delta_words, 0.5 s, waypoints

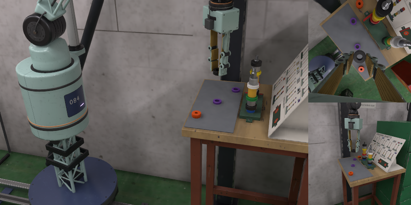R 223 615 1349, 0 100 1, 48 1 -88, 43. Base. Camera 1653, -3 49 87, 100 5 0

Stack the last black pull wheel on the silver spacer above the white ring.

R right 86 up 69 near 58 tipnear 1 cw 3 close 6 B500500500
